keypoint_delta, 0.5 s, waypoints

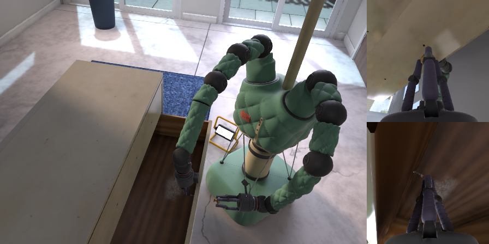R 72 1150 766, 15 99 -3, -65 8 -75, 2. L 216 1153 729, -100 -2 4, -4 -19 -98, 30. Camera 1692, 3 68 73, 100 -5 0

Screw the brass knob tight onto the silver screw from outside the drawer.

R524500496497500496503500503 L500500500501506529499494470
